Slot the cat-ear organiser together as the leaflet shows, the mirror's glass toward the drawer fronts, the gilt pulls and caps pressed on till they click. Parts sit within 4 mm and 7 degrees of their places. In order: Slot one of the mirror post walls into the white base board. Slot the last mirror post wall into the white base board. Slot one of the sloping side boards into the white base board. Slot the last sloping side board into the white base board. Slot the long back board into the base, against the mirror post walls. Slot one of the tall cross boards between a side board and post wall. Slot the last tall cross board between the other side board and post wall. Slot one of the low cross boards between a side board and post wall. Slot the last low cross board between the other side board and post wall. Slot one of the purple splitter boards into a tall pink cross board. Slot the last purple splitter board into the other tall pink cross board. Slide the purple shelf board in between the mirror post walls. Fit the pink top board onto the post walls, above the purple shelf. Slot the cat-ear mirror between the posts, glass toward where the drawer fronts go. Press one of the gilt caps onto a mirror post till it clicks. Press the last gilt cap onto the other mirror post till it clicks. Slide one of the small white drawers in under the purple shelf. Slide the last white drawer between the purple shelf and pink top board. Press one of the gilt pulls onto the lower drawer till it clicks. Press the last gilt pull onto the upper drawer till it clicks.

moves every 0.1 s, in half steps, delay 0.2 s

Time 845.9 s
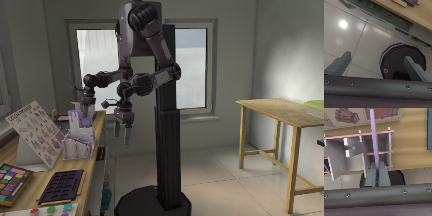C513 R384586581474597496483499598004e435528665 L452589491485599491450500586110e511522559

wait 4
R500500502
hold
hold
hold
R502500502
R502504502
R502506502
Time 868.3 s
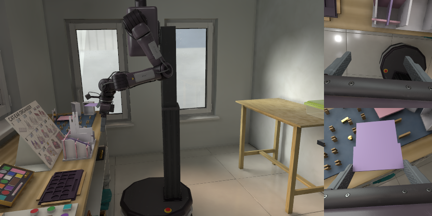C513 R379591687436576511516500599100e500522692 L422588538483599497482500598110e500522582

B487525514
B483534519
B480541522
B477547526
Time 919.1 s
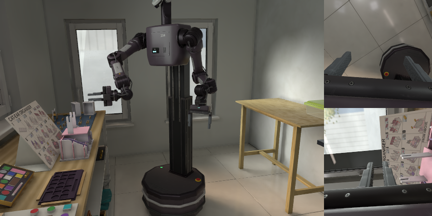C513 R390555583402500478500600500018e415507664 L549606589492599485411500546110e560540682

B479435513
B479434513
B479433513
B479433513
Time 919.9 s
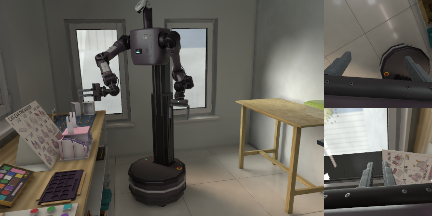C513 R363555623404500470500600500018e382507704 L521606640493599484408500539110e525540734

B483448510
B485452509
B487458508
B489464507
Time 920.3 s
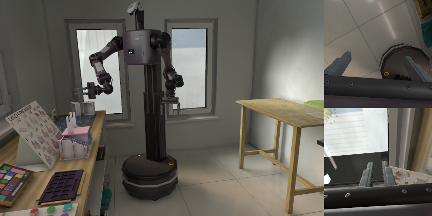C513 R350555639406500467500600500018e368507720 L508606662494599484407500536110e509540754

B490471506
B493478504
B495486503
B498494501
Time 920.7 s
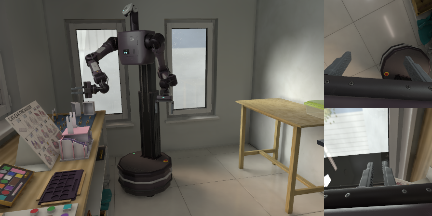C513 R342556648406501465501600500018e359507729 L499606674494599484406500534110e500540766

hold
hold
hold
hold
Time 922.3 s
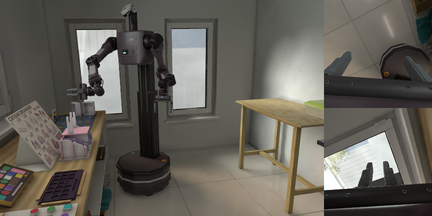C513 R329561662400504503503593463021e362514733 L498606676494599484406500534110e499540767

R457526551455544488500
R457528551455544488500
R457528551457544489500
R458530549458544487500
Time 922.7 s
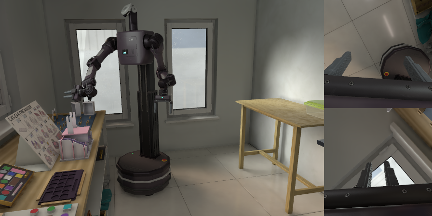C513 R321567672406517529494578438024e362516734 L498606676494599484406500534110e499540767

R459530548458544487500
R461530546457544489503
R462530544457544489500
R463530543457544489500
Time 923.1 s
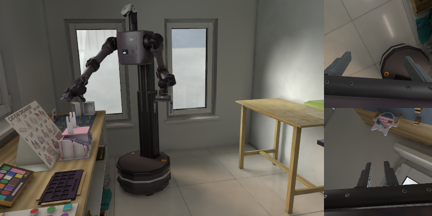C513 R310575683425541552473553419024e357518739 L498606676494599484406500534110e499540767

R462528540455544488500
R464530541455544488503
R463528538457544489500
R464528536457544489500
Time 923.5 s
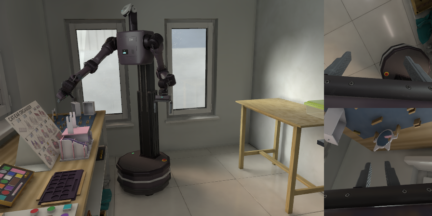C513 R302581691449565556448529419027e351521747 L498606676494599484406500534110e499540767

R464528534457544489500
R465528532457544489500
R465526532457544489500
R463526531457544489500
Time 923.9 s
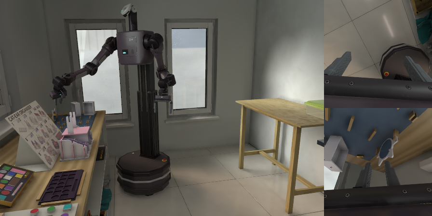C513 R293588699473585544425510435027e350526755 L498606676494599484406500534110e499540767

R461526530457544489500
R463524528457542489500
R469520525463536490500
R476514518473528494500
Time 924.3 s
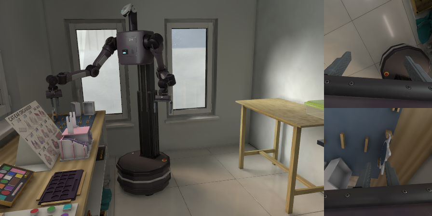C513 R285594705493598520407501463027e352531760 L498606676494599484406500534110e499540767

R483508511482520495500
R490504508489512498500
R498500503496506499500
R502498501
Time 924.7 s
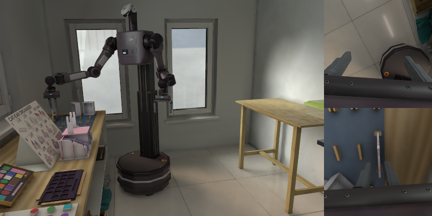C513 R280598709500600501402500481027e353532760 L498606676494599484406500534110e499540767

R502496501
hold
hold
hold
R503498499
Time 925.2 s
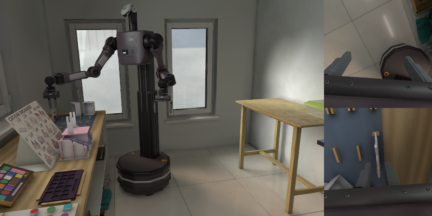C513 R279598709500600500401500483027e353532760 L498606676494599484406500534110e499540767

hold
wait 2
R504512501
R506526499499500502500
R503534499
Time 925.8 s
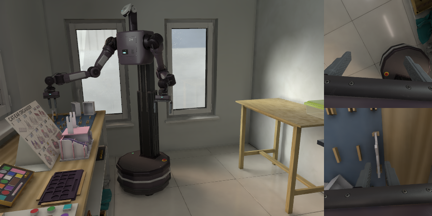C513 R279598709500600500401500483027e353532760 L498606676494599484406500534110e499540767

R502532501
R502530501
R502526501
R502514501e496490488
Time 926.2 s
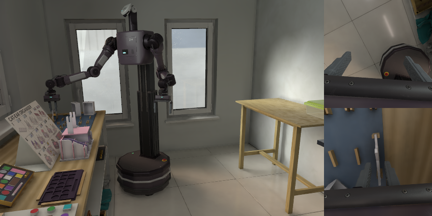C513 R280606708500600500401500483027e352531759 L498606676494599484406500534110e499540767

hold
R503498502
R503498502500500500473
hold
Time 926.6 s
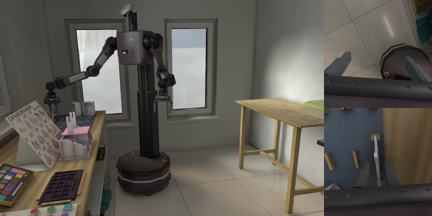C513 R280609708500600500401500483027e352530758 L498606676494599484406500534110e499540767

R502498501
hold
hold
hold
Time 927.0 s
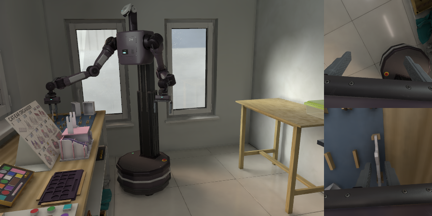C513 R280609708500600500401500483017e352530758 L498606676494599484406500534110e499540767

hold
hold
R502494501
R502480501
R503464502
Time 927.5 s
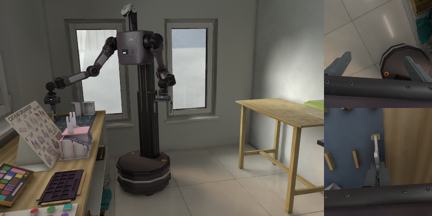C513 R280609708500600500401500483005e352530758 L498606676494599484406500534110e499540767

R503454502
R503452502
R502468501
hold
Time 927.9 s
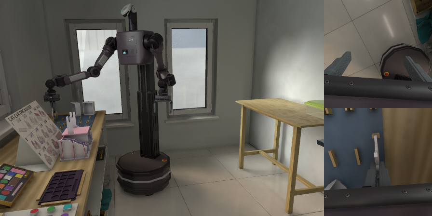C513 R280601708499600500401499483004e354532760 L498606676494599484406500534110e499540767

hold
hold
R512480486
R522462469500504500500
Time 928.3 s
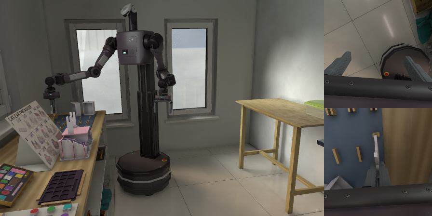C513 R280599708500600500401500483004e354532759 L498606676494599484406500534110e499540767

R531444453500506500500
R534430444500506500500
R539424437500508500500
R540422435500508500500
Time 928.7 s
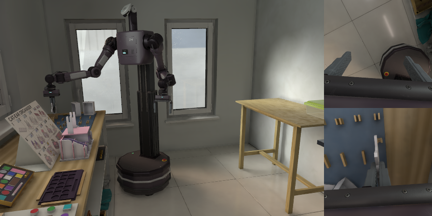C513 R284590700500600500401500486004e355531756 L498606676494599484406500534110e499540767

R540420435500508500500
R540422435498506499500
R540422435499506497500
R540422435501508498500
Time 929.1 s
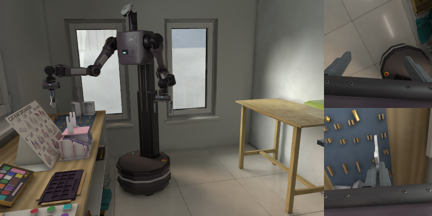C513 R293573686499600500400499492004e355526750 L498606676494599484406500534110e499540767

R539424437500508500500
R535428442500506500500
R529442455500506500500
R521458468
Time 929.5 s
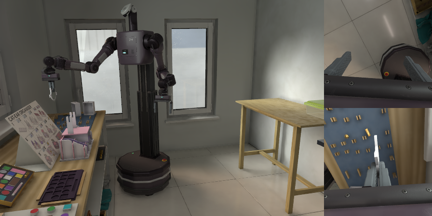C513 R301556671500600500400500497004e354518740 L498606676494599484406500534110e499540767

R510478485
R504492498
hold
hold
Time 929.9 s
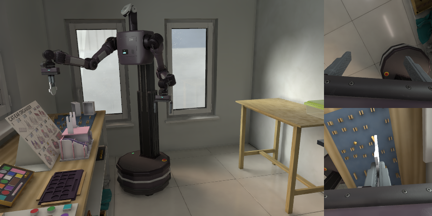C513 R305549665500600500400500499004e354514737 L498606676494599484406500534110e499540767

hold
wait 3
B501502501
B506507502
B512515505
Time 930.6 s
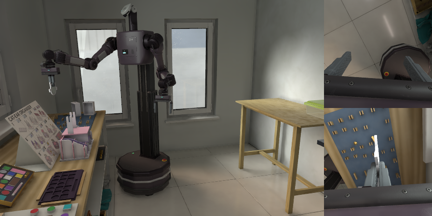C513 R305549665500600500400500499004e355514737 L498606676494599484406500534110e499540767

B517524508
B523532510
R508498496 B528538512
B531544514
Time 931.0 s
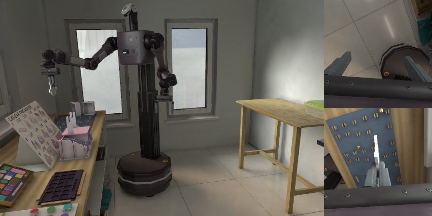C513 R310549654501600500400501497004e360513723 L503606669495599484405500533110e504540757

B534548516
B537551517
B538553518
B539555518
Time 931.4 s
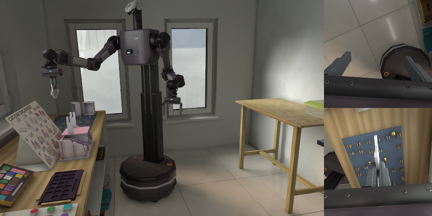C513 R326549625500600500400500493004e373514696 L519606649495599484404500528110e516540736

B539555518
B538553517
B536550516
B533545515
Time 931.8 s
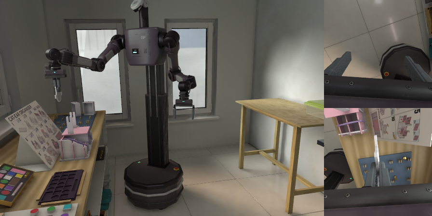C513 R347549592500600500401500487004e390514666 L538606626496599484403500523110e531540714

B529540514
B524534511
B519527509
B514519506
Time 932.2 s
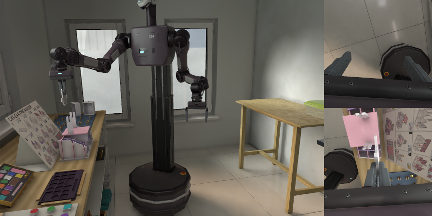C513 R366549566500600501401500483004e404514644 L555606608497599483402500519110e542540697

B509511504
hold
hold
hold
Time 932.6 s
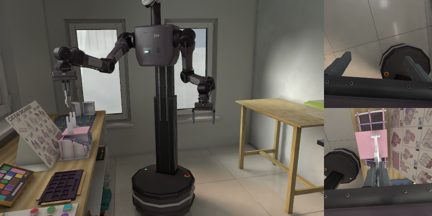C513 R373549556500600501402500481004e409514636 L562606602497599483401500517110e546539692

hold
hold
hold
hold
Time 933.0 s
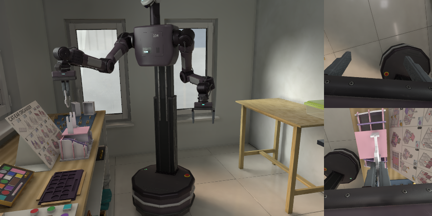C513 R372549557500600500402500481004e409514636 L561606603497599483401500517110e546540692

hold
hold
R502514504
R504532504
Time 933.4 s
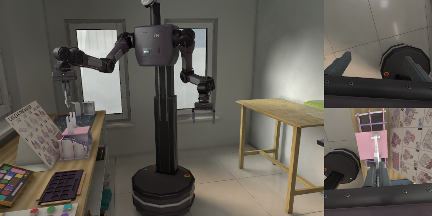C513 R373549556500600500402500481004e409514636 L561606602497599483401500517110e546540692

R506548505
R504552507
R503544506
R502526504
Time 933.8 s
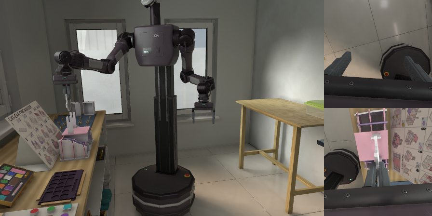C513 R373557557500600501402500481004e411517638 L561606602497599483401500517110e546540692

R503516506
R502512504
hold
hold
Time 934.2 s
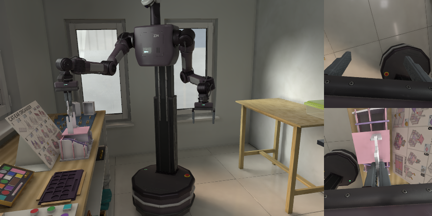C513 R374564557500600500402500481004e411518639 L561606602497599483401500517110e546540692

hold
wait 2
R501500501
R503502500
R501502501500502500500
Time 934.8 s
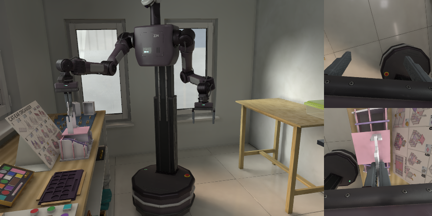C513 R374564557500600500402500481004e411518638 L561606602497599483401500517110e546540692

R500500503
R500502503
hold
R502502504
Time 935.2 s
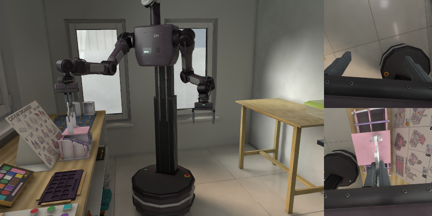C513 R374565557500600500402500482004e412518638 L561606602497599483401500517110e546540692

R502502504
R500502503
R501502501
R501502501
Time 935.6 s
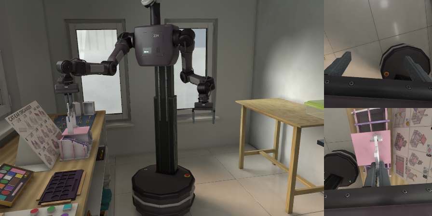C513 R374566557500600500402500482004e412518638 L561606602497599483401500517110e546540692

R500502503
R500502503
R502502504
R502502504
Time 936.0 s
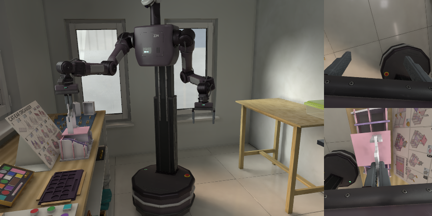C513 R374567557500600500402500482004e412518638 L561606602497599483401500517110e546540692

R500502503
R500502503
R500502503
R500502503
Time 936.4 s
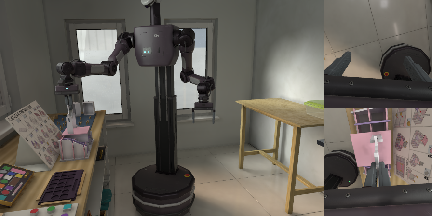C513 R374568557500600501402500482004e412518638 L561606602497599483401500517110e546540692

R500502503
R500504503
R503506503
R502508504
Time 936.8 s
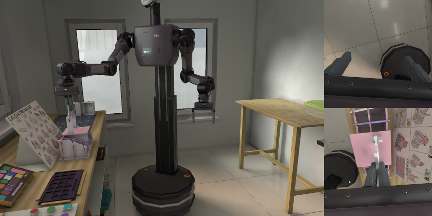C513 R374569557500600500402500482004e412518638 L561606602497599483401500517110e546540692

R500508503
R500508503
R501508501
R502508504
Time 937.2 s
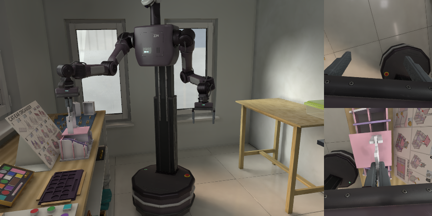C513 R374571557500600501402500482004e412518638 L561606602497599483401500517110e546540692

R502508504
R500508503
R500508503
R500508503
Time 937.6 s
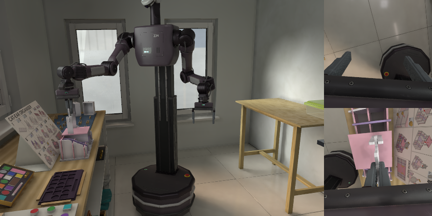C513 R374574557500600501402500482004e413519638 L561606602497599483401500517110e546540692

R503508503
R503506503
R500504503
R500502503
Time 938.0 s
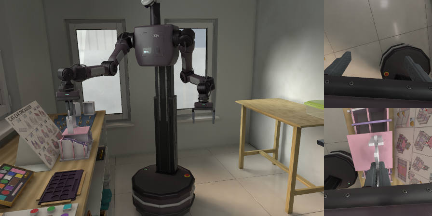C513 R374576557500600500402500482004e413519638 L561606602497599483401500517110e546540692

R500502503
hold
hold
R502498504500500500522
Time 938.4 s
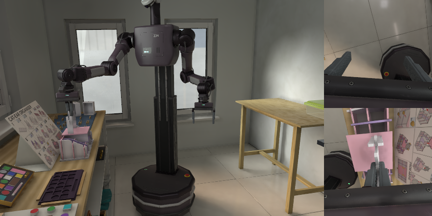C513 R374576557500600500402500482004e413519638 L561606602497599483401500517110e546540692

hold
hold
hold
hold
hold
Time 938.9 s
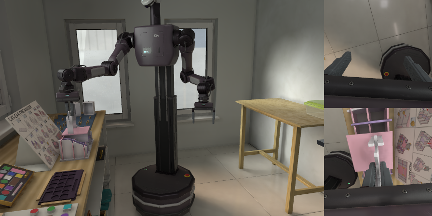C513 R374576557500600500402500482024e413519638 L561606602497599483401500517110e546540692

R500496503
R500478503
R501456501500500500506
R500436503
R500426503500500500519
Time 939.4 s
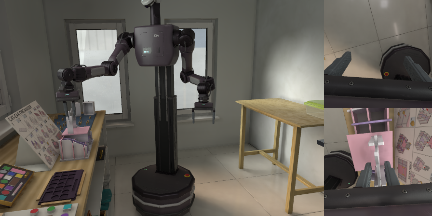C513 R374573557500600500402500482026e413519638 L561606602497599483401500517110e546540692

R500434503
R500452503
R500474503
hold
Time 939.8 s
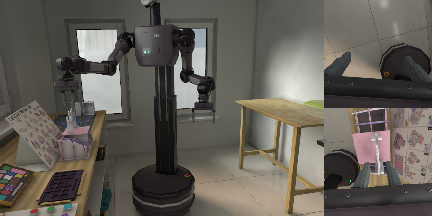C513 R374560557500600500402500482045e411517638 L561606602497599483401500517110e546540692

hold
hold
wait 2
B501499496
B504495484
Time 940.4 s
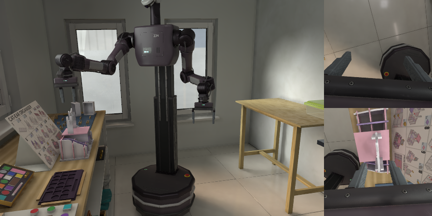C513 R374558557500600500402500482045e411517638 L561606602497599483401500517110e546540692

B507489467
B510483452
B513480441
B514478435
